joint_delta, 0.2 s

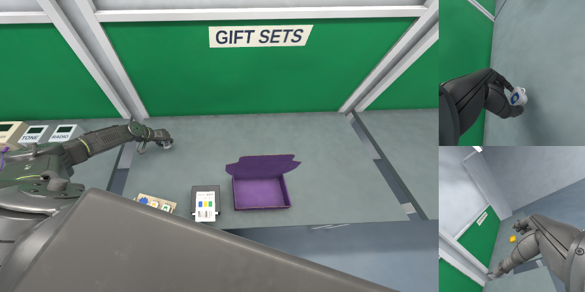R joints 54 122 -36 143 45 -71 162, 395 -466 606, 93 -5 -37, -5 -100 2, 81, tips 13 -10 103, 18 89 104, 3 90 105, -11 90 102, -24 88 86. L joints 24 61 -56 71 113 -28 -82, 472 413 56, 16 13 -98, -63 78 0, 20, tips 13 -16 105, 13 -62 105, 5 -37 55, -8 -34 50, -18 -33 45. Torso joints 888. Base. Head 17 57. Camera 118 21 744, 51 16 -84, 29 -96 0

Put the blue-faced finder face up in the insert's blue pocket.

R499499501499500500500500 L503509498513494498514485t501492499i501508499m500500501r500500500l500500499 B500500500 E499500
